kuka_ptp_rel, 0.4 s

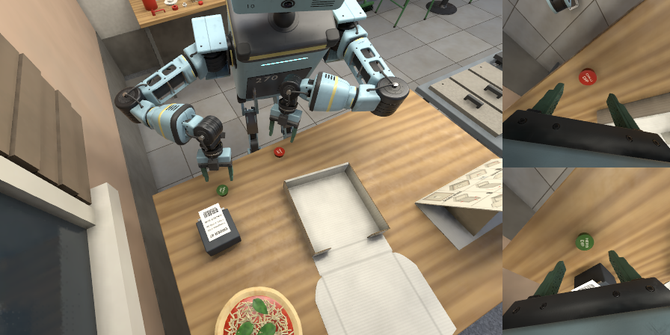R joints 96 67 -71 127 68 -88 68, 459 -312 102, 26 -4 -96, 18 98 1, 80. L joints 113 10 -92 128 69 -89 84, 322 -37 102, 21 -15 -97, 57 82 0, 80. Torso joints 385. Base. Camera 884 -241 835, -51 6 -86, 19 98 -4

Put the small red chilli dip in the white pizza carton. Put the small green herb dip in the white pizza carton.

R: PTP_REL {A1 -1.65, A2 -0.32, A3 -0.76, A4 -0.82, A5 -1.88, A6 1.58, A7 -0.13}
L: PTP_REL {A1 -1.36, A2 0.04, A3 -1.62, A4 -1.30, A5 -2.13, A6 1.07, A7 -0.92}
